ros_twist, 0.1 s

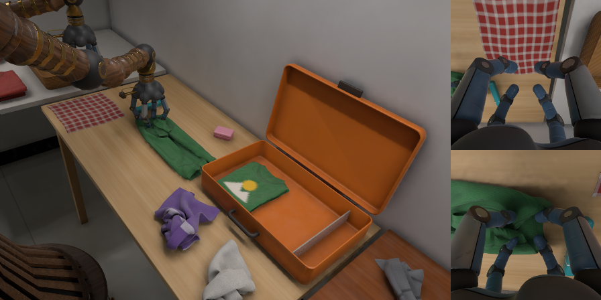R 669 213 21, 1 -7 -100, 69 72 -4, 54, tips 0 -37 179, 37 0 179, 0 36 179, -37 0 179. L 506 464 190, 0 0 -100, -72 70 0, 50, tips 0 35 179, 35 0 179, 0 -34 179, -34 0 179. Base. Camera 101 -931 850, 52 59 -61, 79 -61 8

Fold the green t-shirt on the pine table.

right_twist: {linear: {x: 0.003, y: 0.002, z: 0.009}, angular: {x: 0.00, y: 0.00, z: 0.00}}
right_gripper: {position: 0.027}
right_thumb: {thumb_x: 0.000, thumb_y: 0.071, thumb_z: -0.030}
right_index: {index_x: -0.092, index_y: -0.001, index_z: -0.040}
right_middle: {middle_x: 0.000, middle_y: -0.092, middle_z: -0.040}
right_ring: {ring_x: 0.090, ring_y: 0.000, ring_z: -0.051}
left_twist: {linear: {x: 0.000, y: 0.000, z: 0.000}, angular: {x: 0.00, y: 0.00, z: 0.00}}
left_gripper: {position: 0.050}
left_thumb: {thumb_x: 0.000, thumb_y: 0.000, thumb_z: 0.000}
left_index: {index_x: 0.000, index_y: 0.000, index_z: 0.000}
left_middle: {middle_x: 0.000, middle_y: 0.000, middle_z: 0.000}
left_ring: {ring_x: 0.000, ring_y: 0.000, ring_z: 0.000}
cmd_vel: {linear: {x: 0.000, y: 0.000}, angular: {z: 0.00}}
